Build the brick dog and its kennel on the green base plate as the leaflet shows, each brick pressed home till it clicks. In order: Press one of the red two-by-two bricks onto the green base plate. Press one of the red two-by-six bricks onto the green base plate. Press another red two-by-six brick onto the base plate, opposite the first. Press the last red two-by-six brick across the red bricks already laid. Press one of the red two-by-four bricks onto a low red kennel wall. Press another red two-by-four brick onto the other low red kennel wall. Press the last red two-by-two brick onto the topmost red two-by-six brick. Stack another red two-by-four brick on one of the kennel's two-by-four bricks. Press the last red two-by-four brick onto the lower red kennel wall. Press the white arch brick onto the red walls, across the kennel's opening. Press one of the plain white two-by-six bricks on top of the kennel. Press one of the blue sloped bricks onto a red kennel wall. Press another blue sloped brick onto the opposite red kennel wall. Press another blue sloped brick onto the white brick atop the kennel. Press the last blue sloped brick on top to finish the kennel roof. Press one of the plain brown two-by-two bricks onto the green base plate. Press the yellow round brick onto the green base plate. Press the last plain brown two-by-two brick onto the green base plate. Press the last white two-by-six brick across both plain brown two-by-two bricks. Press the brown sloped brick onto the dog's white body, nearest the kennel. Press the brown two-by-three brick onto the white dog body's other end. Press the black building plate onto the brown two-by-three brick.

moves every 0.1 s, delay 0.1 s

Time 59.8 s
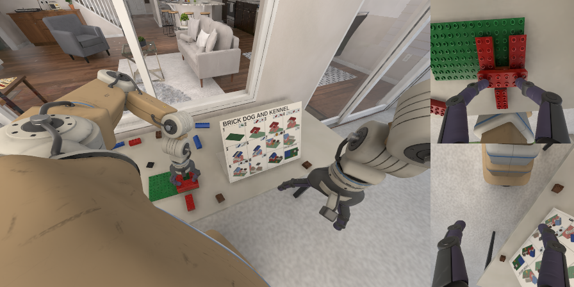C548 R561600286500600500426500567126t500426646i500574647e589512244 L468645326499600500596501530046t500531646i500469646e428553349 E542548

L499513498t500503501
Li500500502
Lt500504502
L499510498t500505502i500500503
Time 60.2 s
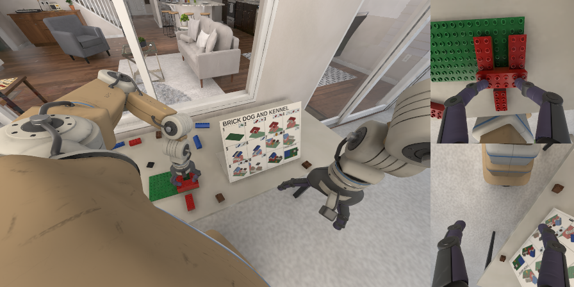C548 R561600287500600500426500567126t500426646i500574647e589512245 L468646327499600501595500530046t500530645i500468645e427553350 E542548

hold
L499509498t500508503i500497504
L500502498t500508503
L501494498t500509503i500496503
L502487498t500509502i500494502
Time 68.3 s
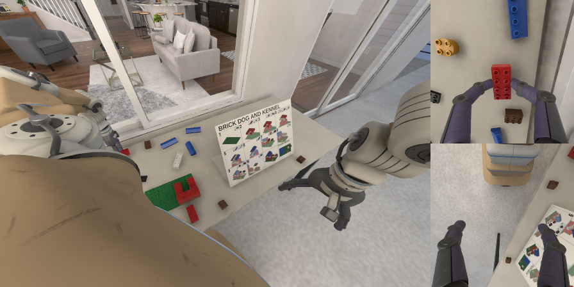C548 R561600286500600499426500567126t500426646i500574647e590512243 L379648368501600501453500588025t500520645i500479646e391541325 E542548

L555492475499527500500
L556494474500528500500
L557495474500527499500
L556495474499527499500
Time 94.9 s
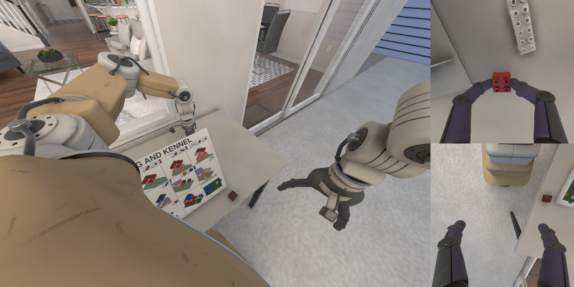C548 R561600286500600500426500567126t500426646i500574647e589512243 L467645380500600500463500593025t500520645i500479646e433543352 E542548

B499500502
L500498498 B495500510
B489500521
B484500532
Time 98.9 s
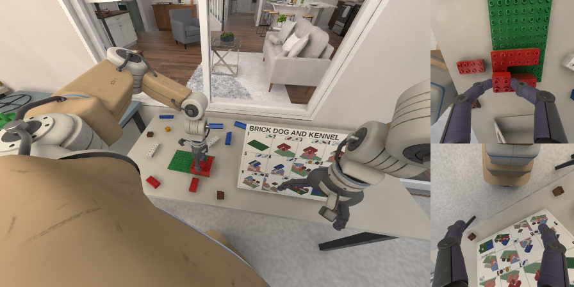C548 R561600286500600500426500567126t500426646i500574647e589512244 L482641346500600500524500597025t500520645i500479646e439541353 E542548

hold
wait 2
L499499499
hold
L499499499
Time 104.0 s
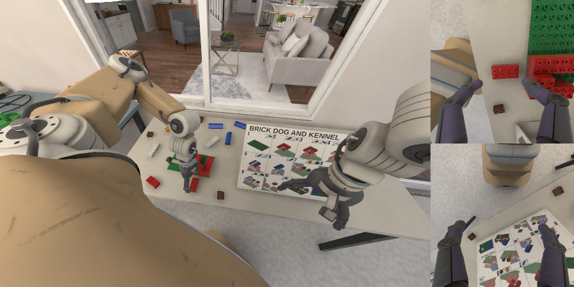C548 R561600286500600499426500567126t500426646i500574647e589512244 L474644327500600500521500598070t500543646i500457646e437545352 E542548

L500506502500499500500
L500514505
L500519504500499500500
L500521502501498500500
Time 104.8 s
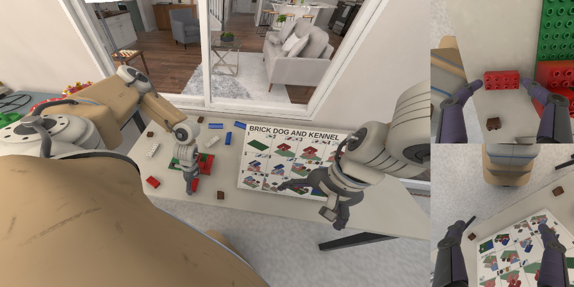C548 R561600286500600500426500567126t500426646i500574647e589512244 L474655329500600500519500598070t500543646i500457646e438552352 E542548

hold
Lt500495500i500505500
Lt500495500
Li500505501
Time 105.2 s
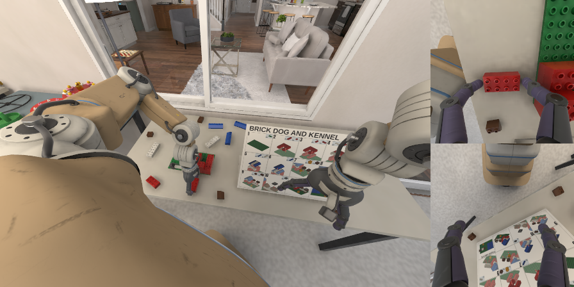C548 R561600286500600500426500567126t500426646i500574647e589512244 L474656329500600500519499598066t500542646i500459646e438552352 E542548

Lt500495500i500505500
Lt500495500i500500501
Lt500494499i500509499
Lt500482496i500528493
Lt500472492i500545484
L500497498t500469490i500547481
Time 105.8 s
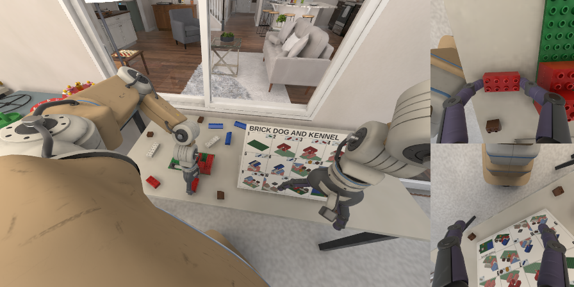C548 R561600286500600500426500567126t500426646i500574647e589512244 L474655329500600500519500598059t500537646i500462647e438552352 E542548

L500489498t500467489i500548481
L501480499
L500471499500501500500t500467489
L502465501
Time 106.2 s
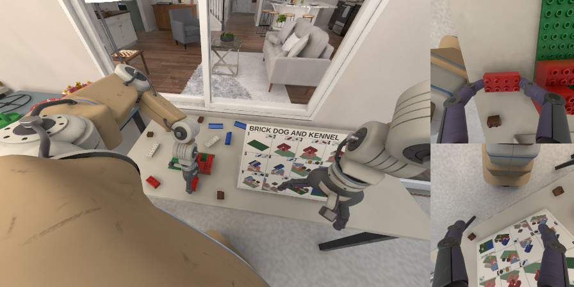C548 R561600286500600500426500567126t500426646i500574647e589512244 L474653329500600501519499598057t500536646i500463646e437550352 E542548

L509464510
L517466520500501501500
L522478526e511481503
L525490529500501500500
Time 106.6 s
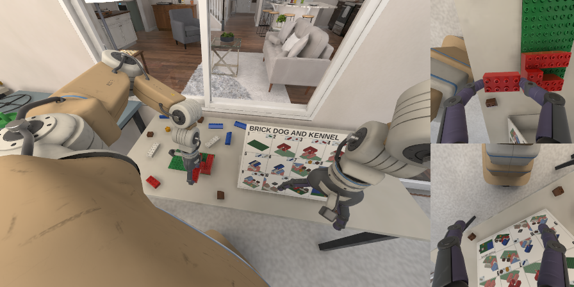C548 R561600286500600500426500567126t500426646i500574647e589512244 L478637334501600500520499598057t500536646i500463646e436541353 E542548

L523497527500502500500
L518500521
L513503514
L507505507
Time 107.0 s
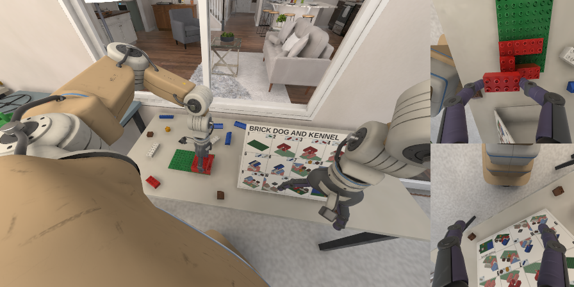C548 R561600286500600499426500567126t500426646i500574647e589512244 L487635344500600500522500598057t500536646i500463646e442538353 E542548

L503503502
L500500500
hold
hold
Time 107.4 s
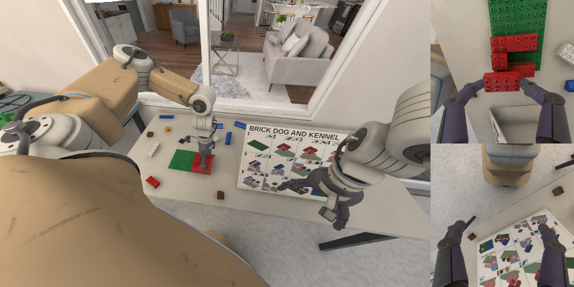C548 R561600286500600500426500567126t500426646i500574647e589512244 L490637348500600500522500598057t500536646i500463646e444539353 E542548

L501499502500499500500
L502500506500498500500
L503500507501497500500
L502501505
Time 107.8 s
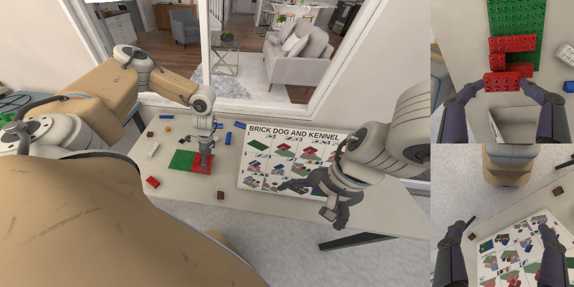C548 R561600286500600500426500567126t500426646i500574647e589512244 L490637349501600500521500598057t500536646i500463646e444539353 E542548

L501504502500499500500
L500507500
L499509499
L499509499
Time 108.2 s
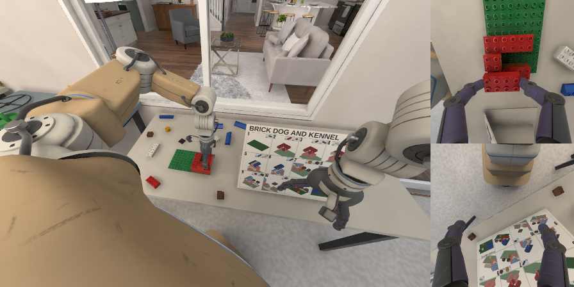C548 R561600286500600500426500567126t500426646i500574647e589512244 L490640351500600500519500598057t500536646i500463646e445541353 E542548

L499506499
L500503498
L500501498
L500501499
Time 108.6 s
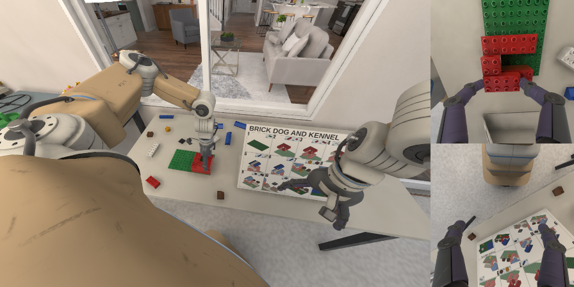C548 R561600286500600500426500567126t500426646i500574647e589512244 L490643351500600500519500598057t500536646i500463646e446543353 E542548

hold
hold
L500502498
L499505498
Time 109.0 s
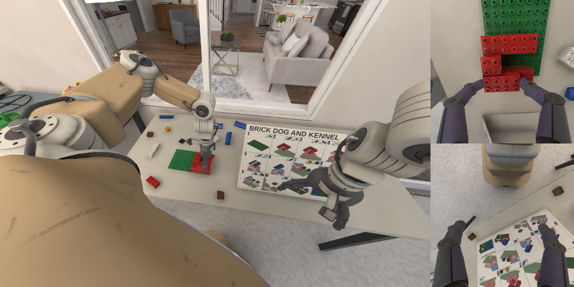C548 R561600286500600500426500567126t500426646i500574647e589512244 L490644351501600500519500598056t500536646i500463646e446543353 E542548

L499507498
L499509498
L499509498
hold
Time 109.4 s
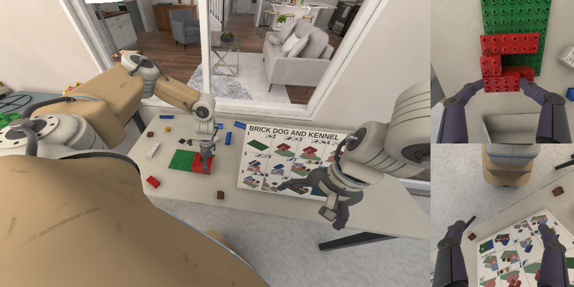C548 R561600287500600500426500567126t500426646i500574647e589512244 L490645351501600500519500598056t500536645i500463646e446544354 E542548

hold
L500501498t500483496i500526494
L500497497t500501500i500501500
Lt500502500i500498500
L500498498t500503500i500496500
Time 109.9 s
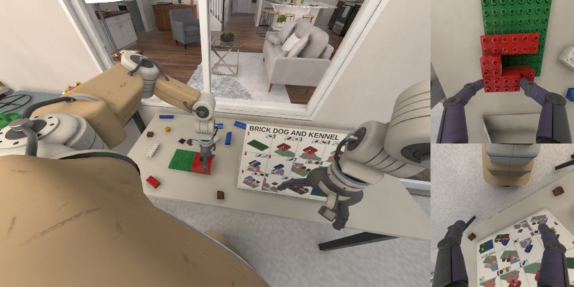C548 R561600286500600499426500567126t500426646i500574647e589512244 L490645351501600500519500598058t500537645i500462646e446544353 E542548

L500497498t500508500i500492500
L500496498t500509500i500492500
L498490498t500507500i500495500
L494484497500499500500t500502500e494490500
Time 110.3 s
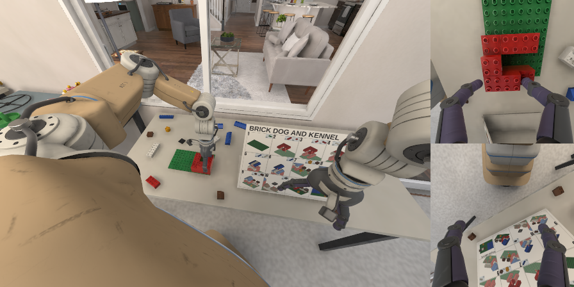C548 R561600286500600500426500567126t500426646i500574647e589512244 L490644351501600500519500598069t500543645i500457646e446544353 E542548

L483486493500493500500e484491499
L470492490500487501500e474495498
L459496487500481501500
L452497485500476500500
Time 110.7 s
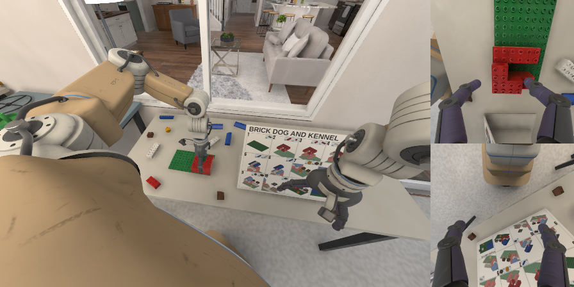C548 R561601286500600500426500567126t500426646i500574647e589512244 L483640348500600500509500600077t500547645i500454646e438540353 E542548

L448499484500474500500
L446501483499473500500
L445501482499472500500
L448501483499473500500
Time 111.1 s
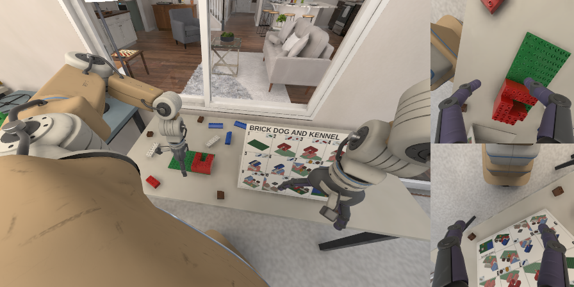C548 R561600286500600500426500567126t500426646i500574647e589511243 L460639342501600500470500595076t500547645i500454646e414541345 E542548

L451502484500474501500
L454502485500476501500
L460501487500480500500
L466502488500483500500
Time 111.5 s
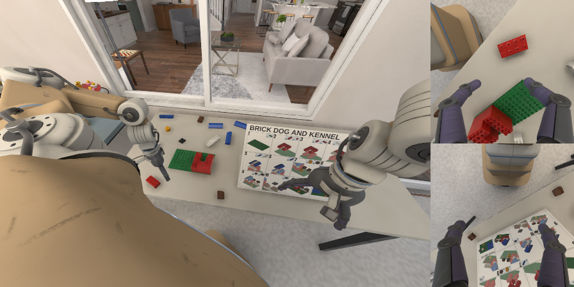C548 R561600286500600500426500567126t500426646i500574647e589512244 L441640336501600500438500579076t500547645i500454646e393543328 E542548

L474504491500486501500
L481506494500489501500
L490504496500494500500
L497500498500498500500
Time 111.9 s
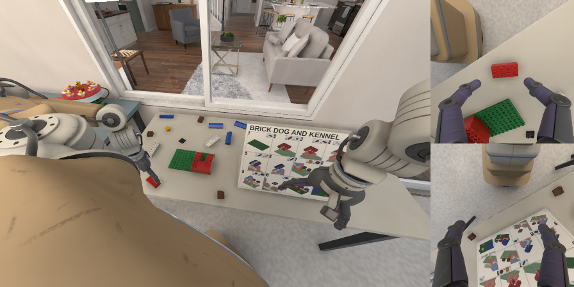C548 R561600286500600500426500567126t500426646i500574647e589512244 L427642332500600500420500560076t500547645i500454646e384543316 E542548

hold
hold
L500507499t500501500
L500516500500499500500
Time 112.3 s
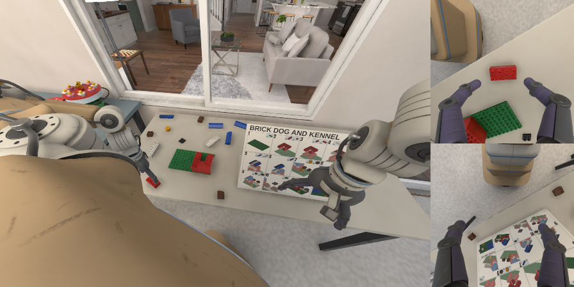C548 R561600286500600500426500567126t500426646i500574647e589512244 L426643331500600500419501558076t500547645i500454646e384543315 E542548

L500520500e510497518
L500520500e512497519
L500516500501499500500e510500515
L500512500t500495500i500505500e508502511
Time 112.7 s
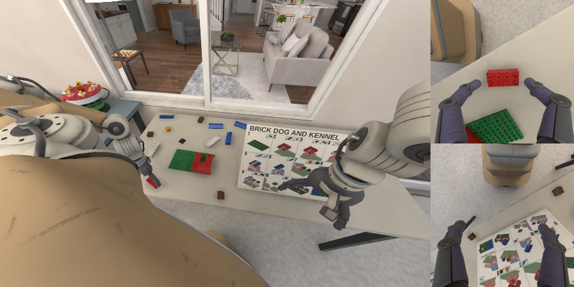C548 R561600286500600500426500567126t500426646i500574647e589512244 L426652332500600499418501558077t500548645i500454646e388543322 E542548

Le505501506
L500500499i500505500
Lt500495500i500505500
Lt500495500i500505500
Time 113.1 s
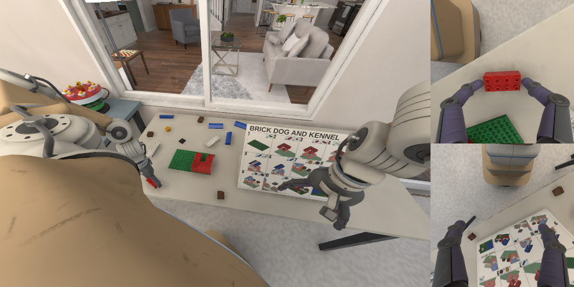C548 R561600286500600500426500567126t500426646i500574647e589512244 L426655332500600500418500557069t500543645i500458646e390543325 E542548

Li500505500
Lt500495500i500505500
Lt500495500i500508499
Lt500482497i500526494
Lt500471492i500542485
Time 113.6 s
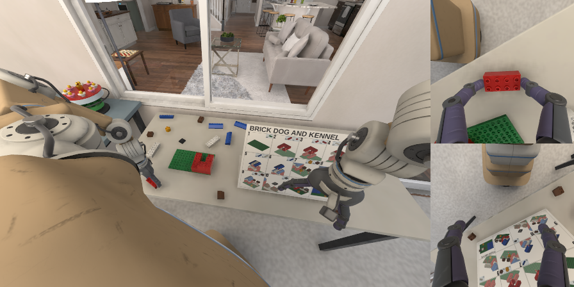C548 R561600286500600500426500567126t500426646i500574647e589512244 L426656332500600500418500557060t500539646i500462646e390543325 E542548

L500497499t500468490i500546482
L500488499t500466489i500547481
L503479500500501500500
L515476505500510500500
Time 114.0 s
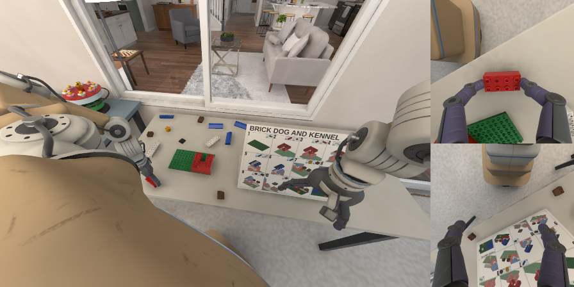C548 R561600286500600499426500567126t500426646i500574647e589512244 L426652332500600500418500557057t500537645i500464646e389542323 E542548

L529477511500519500500
L541480517500527500500
L549482521500532500500
L552483521500534501500
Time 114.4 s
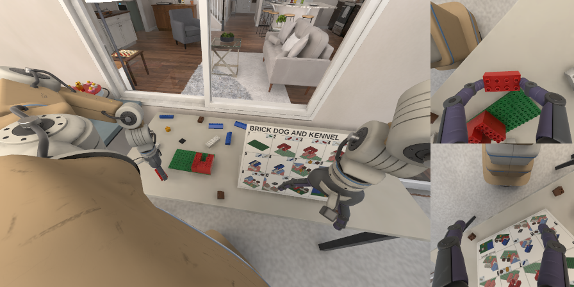C548 R561600286500600500426500567126t500426646i500574647e589512244 L437644337501600500435501576057t500537645i500463646e393543329 E542548

L553485521500534501500
L550486519500533500500
L547487518500531500500
L539490516501525500500e540494519
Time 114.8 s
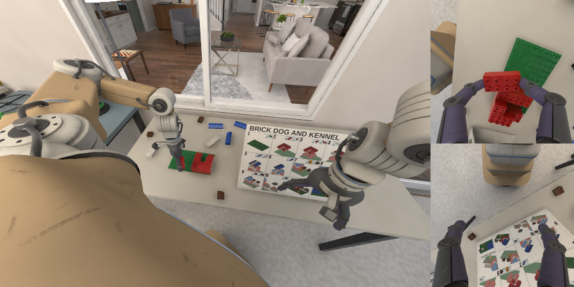C548 R561600286500600500426500567126t500426646i500574647e589512244 L459638347501600499481501598057t500537645i500463646e412543344 E542548

L532493513501520500500e532494513
L522497509501516500500
L513502504500511500500
L506502501501506499500
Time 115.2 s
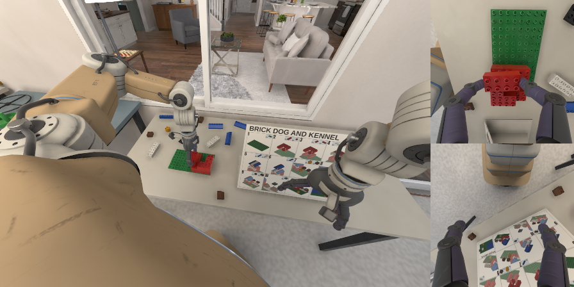C548 R561600286500600500426500567126t500426646i500574647e589512244 L474636353500600500516500599057t500537645i500463646e426542350 E542548

hold
hold
hold
hold
L499505499500500501500
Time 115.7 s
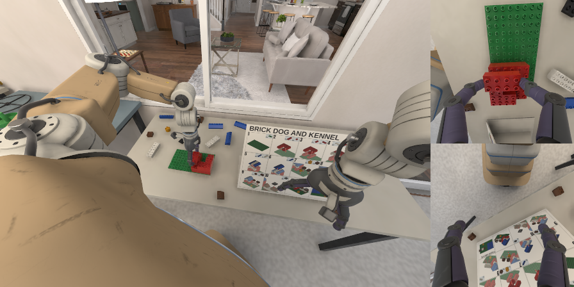C548 R561600286500600500426500567126t500426646i500574647e589512244 L475637354501600500519499598057t500537645i500463646e428542350 E542548

L499511499
L500512499
L501509498
L501506498
